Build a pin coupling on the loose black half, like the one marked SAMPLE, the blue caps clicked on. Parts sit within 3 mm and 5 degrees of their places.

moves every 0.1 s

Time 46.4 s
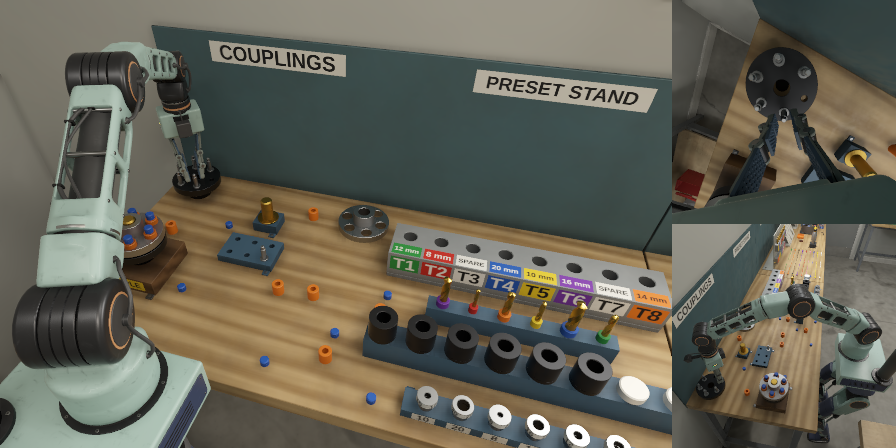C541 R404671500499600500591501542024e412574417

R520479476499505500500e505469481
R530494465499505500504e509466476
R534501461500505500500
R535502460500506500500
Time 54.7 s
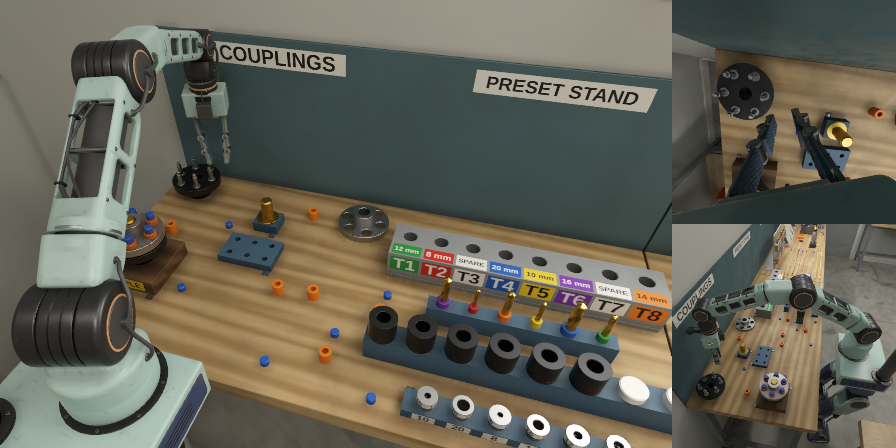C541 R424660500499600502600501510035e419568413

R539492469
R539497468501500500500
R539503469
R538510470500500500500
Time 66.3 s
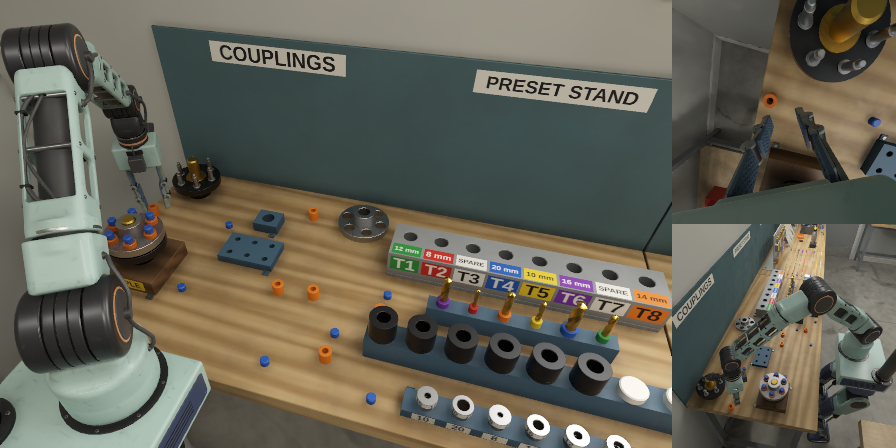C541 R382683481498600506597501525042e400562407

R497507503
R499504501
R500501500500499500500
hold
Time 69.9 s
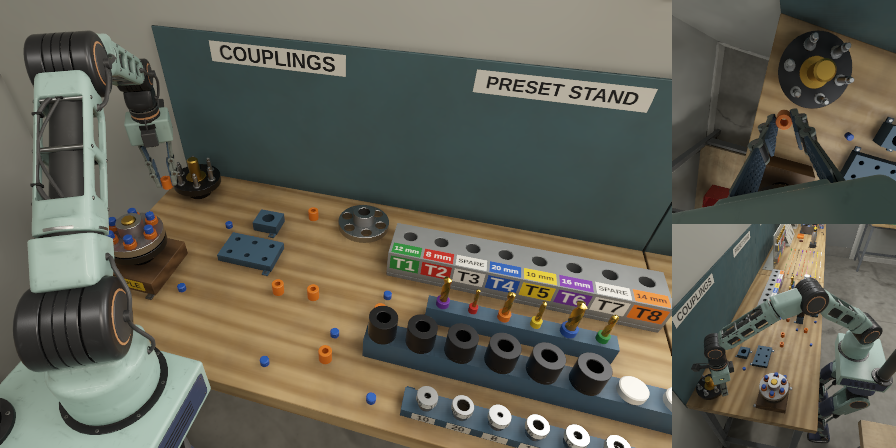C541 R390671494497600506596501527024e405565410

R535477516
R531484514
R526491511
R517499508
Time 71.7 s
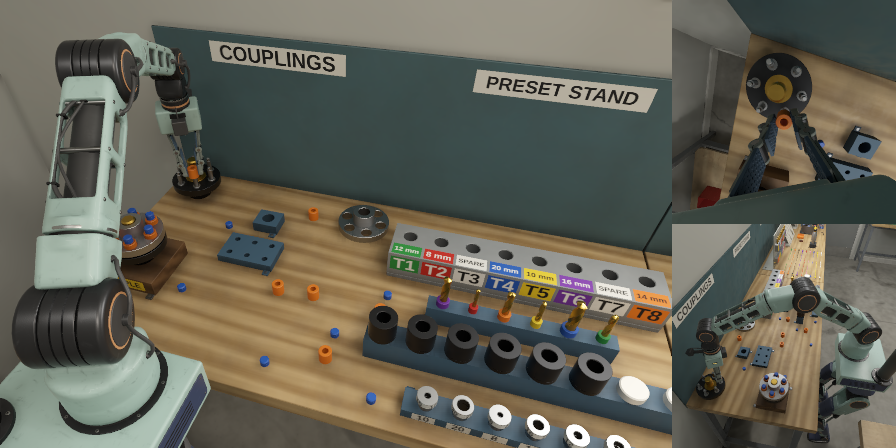C541 R404670500497600506596501527024e412569414

R500505500
R500505500
R500505500
R500505500501500500500
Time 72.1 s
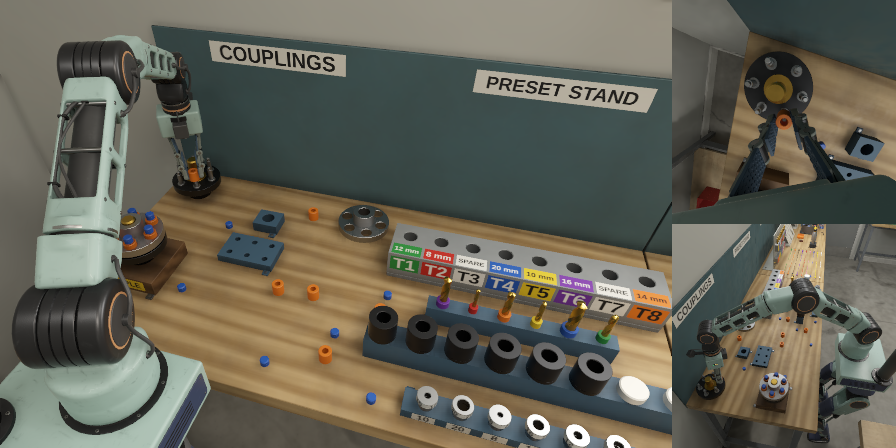C541 R404672500497600506596501527024e412570415

R500505500
R500504500
R500505500
R500505500
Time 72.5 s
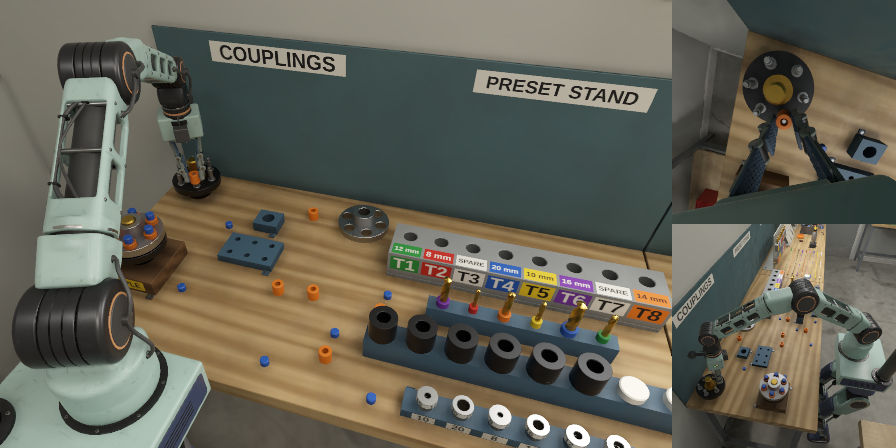C541 R404674500497600507596501527024e412570415

R500505500
R500505500
R500506500
R500504500
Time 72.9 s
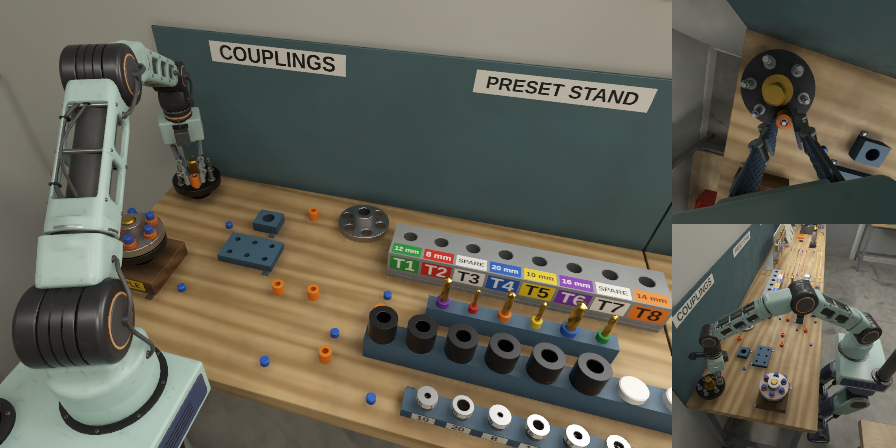C541 R404677500497600507596501527024e412571415

hold
hold
R500501500500500500510
hold
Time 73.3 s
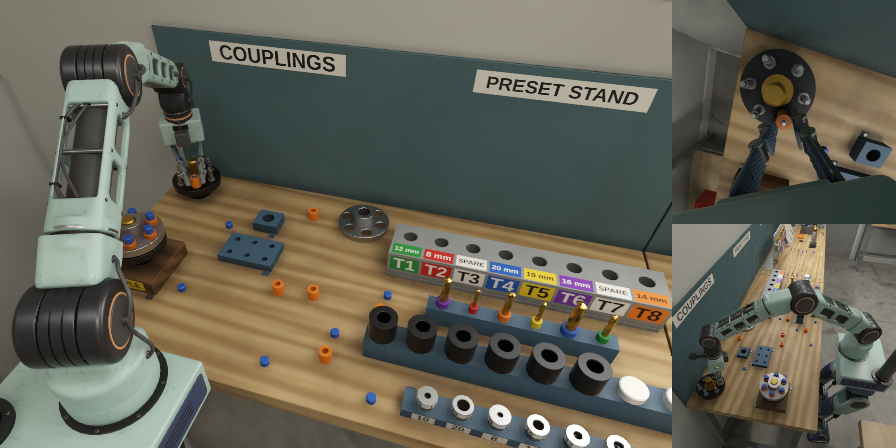C541 R404677500497600507596501527025e412571416

hold
hold
R500495500
R500489500
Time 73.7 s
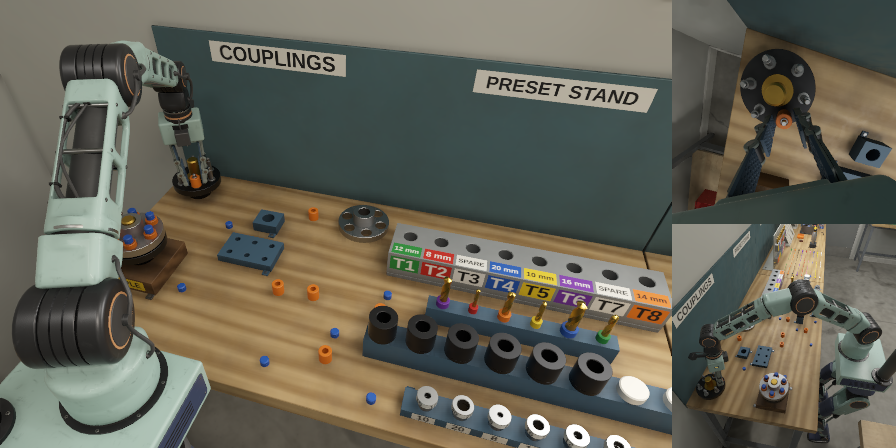C541 R404676500497600507596501527034e412571415

R502479499500501500500
R507470498501503500500
R519470496502505500500
R535480491501506501500
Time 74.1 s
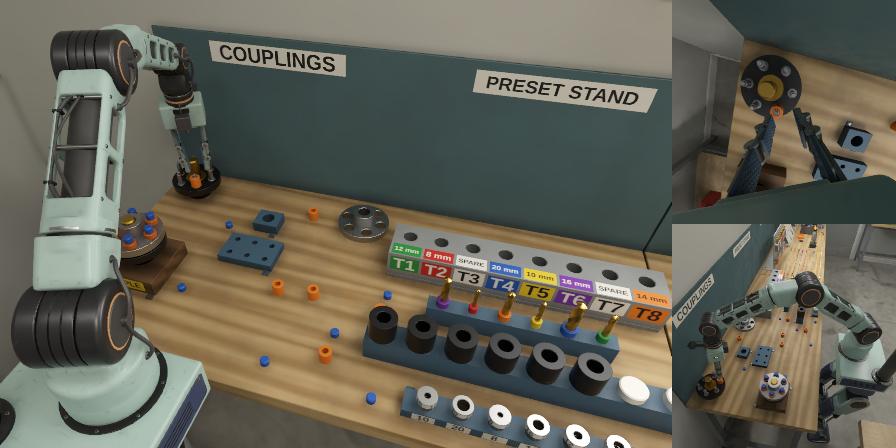C541 R410664499498600509598500522034e414565411

R546491489501506501507
R549498489502507501500e517487489
R548502489502507500500
R549504488502507500500
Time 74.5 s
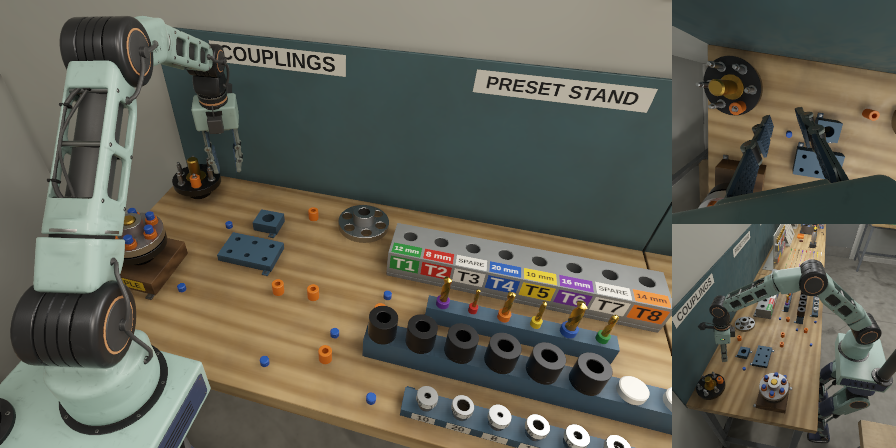C541 R431664494498599512599501511041e422559407

R549507488502507500500
R548508489502507500500
R548511489502507500500
R549513488502507499500
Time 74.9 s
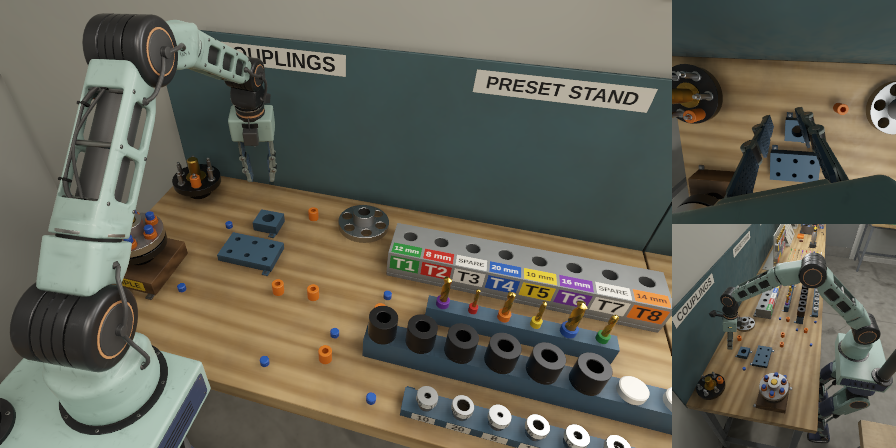C541 R453668489499599515600501501041e431557404

R548514488502507499500
R546516489502507500500
R543518490502507500500
R540519491502507499500
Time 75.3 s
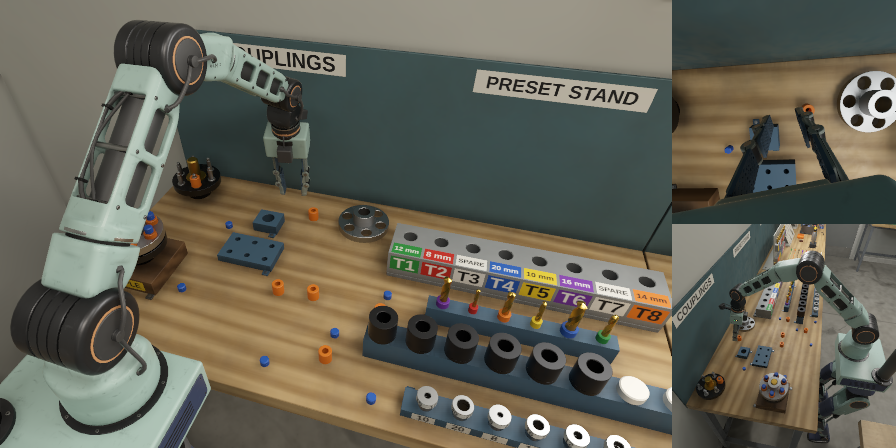C541 R473675485501598518599501490041e441560403

R532519492502506499500
R524519494502505499500
R515517496501504499500
R507513498
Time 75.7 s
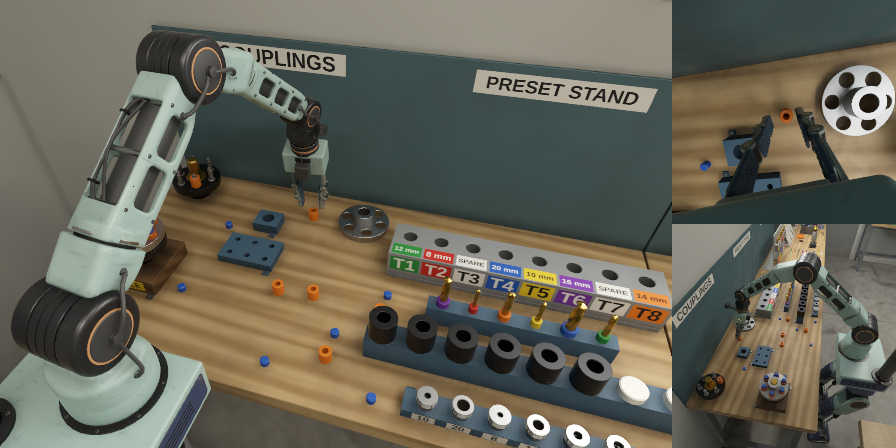C541 R482683483503598520599501483041e446564405

R503508499500500500500
R501504500
hold
hold
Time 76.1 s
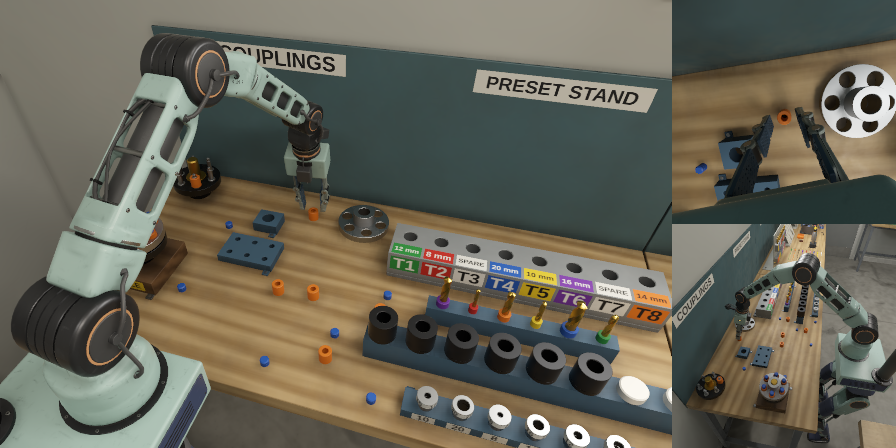C541 R483685483503598520599501483041e447565405

hold
R500505500
R499511500
R499514500
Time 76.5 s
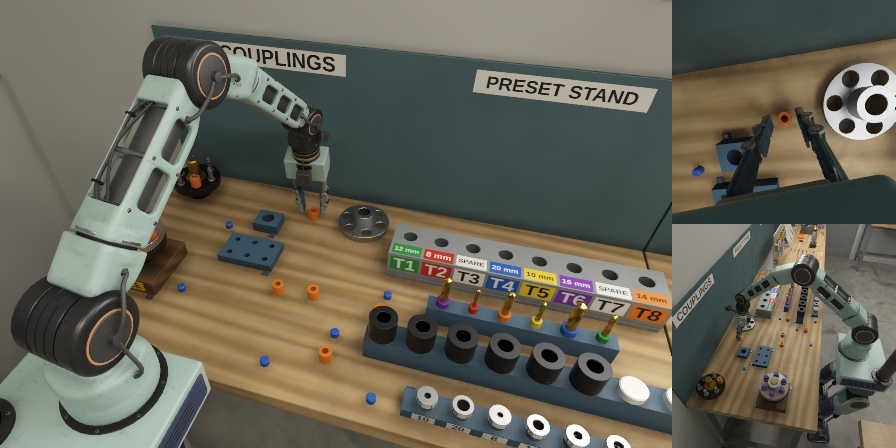C541 R483688483503598520599501483041e447566406

R500513500
R500508500
R500503500
hold
R500500500500500500474
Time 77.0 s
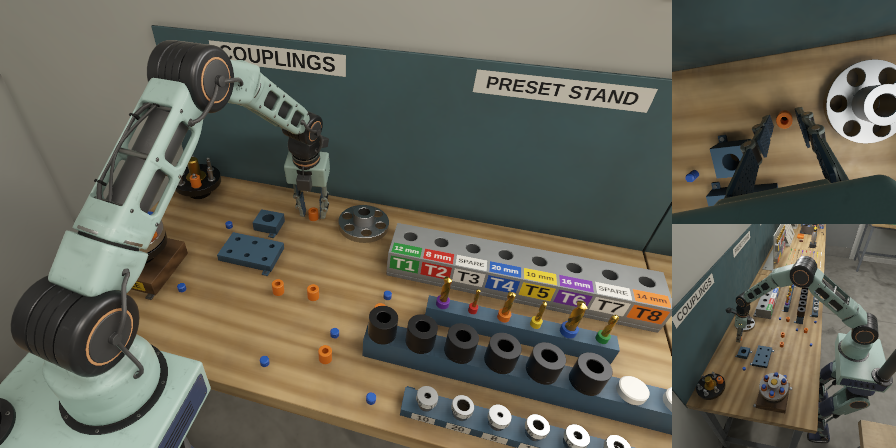C541 R483691483503598520599501483041e448568407

hold
hold
hold
hold
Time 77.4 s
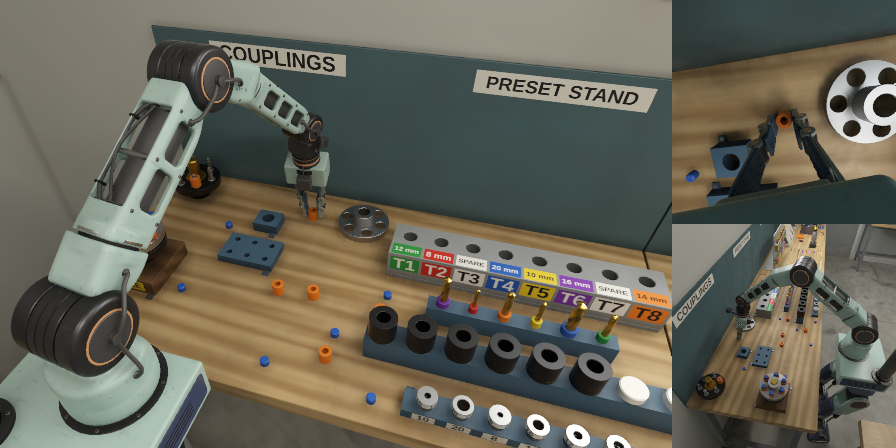C541 R483690483503598520599501483025e448568407

hold
R499499500
R495495502
R489489505
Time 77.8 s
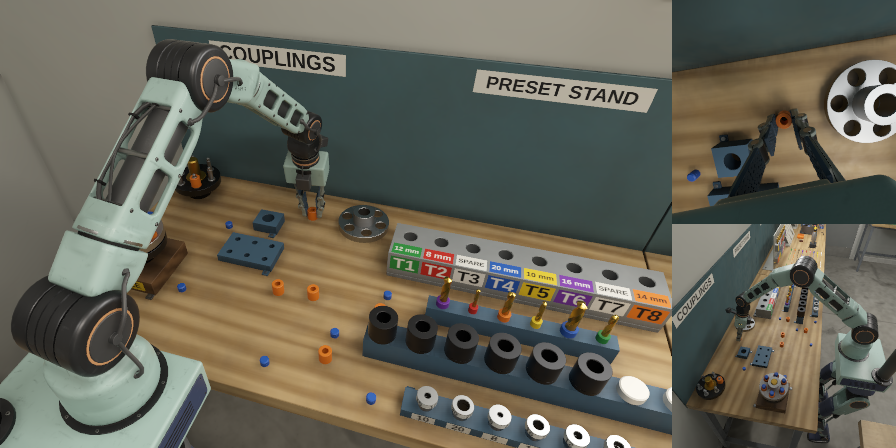C541 R482690483503598520599501483024e448567407

R479484511
R469482515
R460480519
R457480521
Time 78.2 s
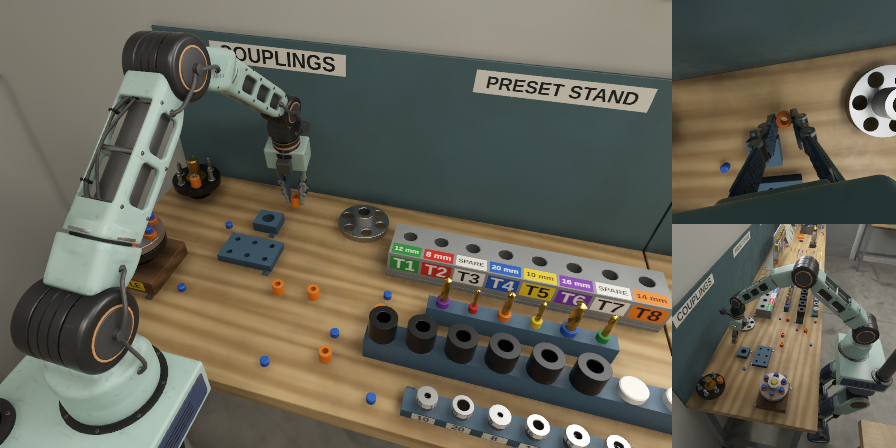C541 R469682489503598520599501483024e439564408

R457481521
R456482521
R455482522
R455483522
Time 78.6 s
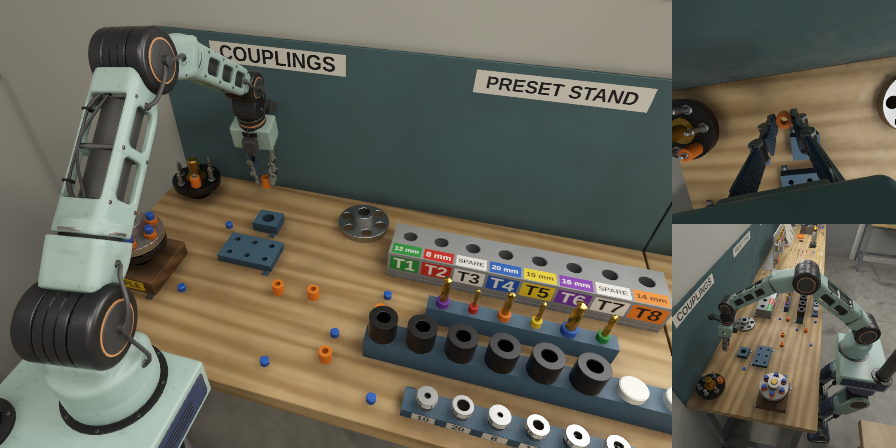C541 R449674498503598520599500483024e428563409

R455484521
R455485522
R455486522
R454486522
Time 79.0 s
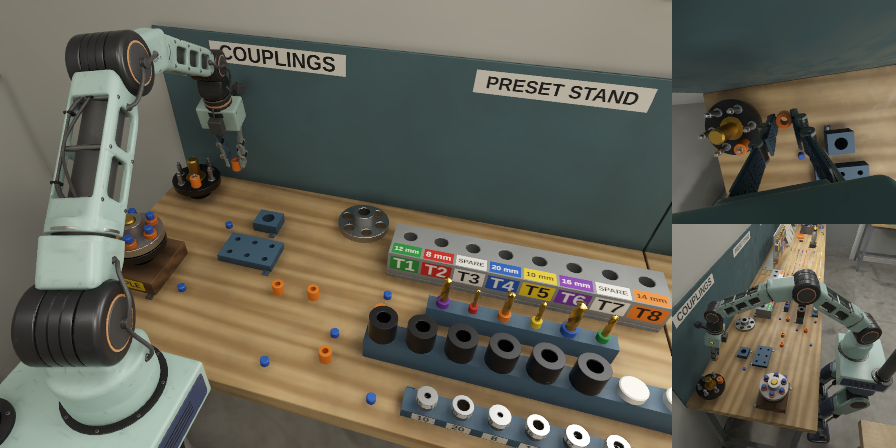C541 R432668507503598520599500483024e418566412

R454487522
R454488522
R456492522
R459495520
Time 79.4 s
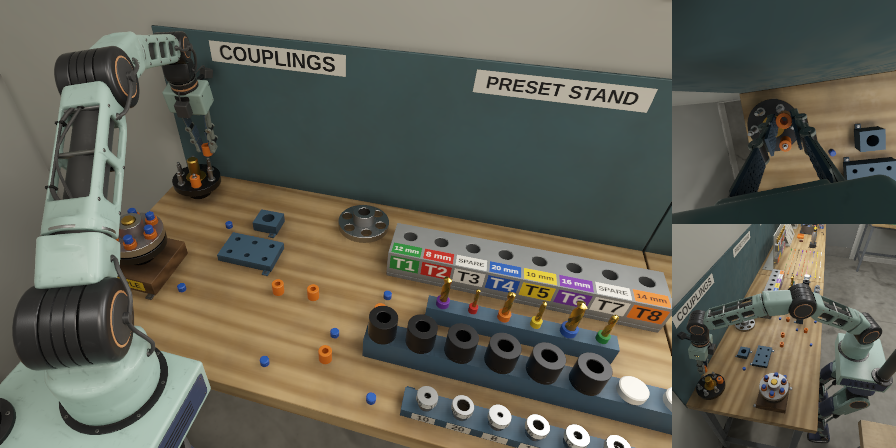C541 R409662517503598519599500483024e409575417

R467502516
R476508512
R488512507
R497511502
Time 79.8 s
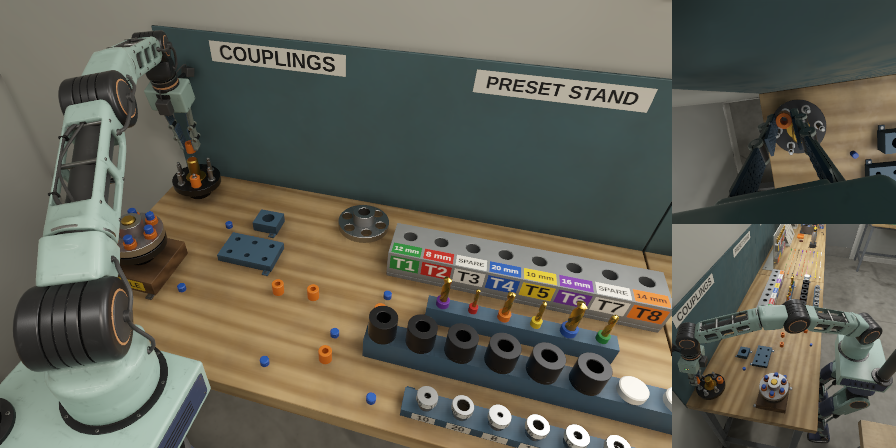C541 R398664522503598519599500483024e404585421

hold
R501501500
hold
hold
